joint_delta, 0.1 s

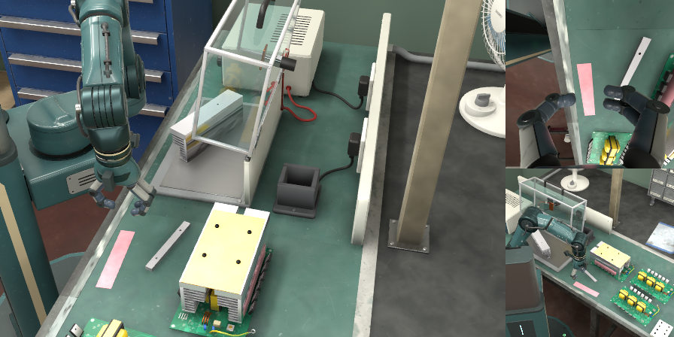R joints -2 116 19 99 1 64 -71, 75 -287 76, 2 2 -100, 73 -68 0, 32, tips 0 -24 107, 10 23 108, -10 22 108. Torso joints 507. Camera -170 -1097 838, 42 65 -63, 84 -53 1

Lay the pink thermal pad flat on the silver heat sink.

R539491566465492456459505t500498501i500502501m500502501
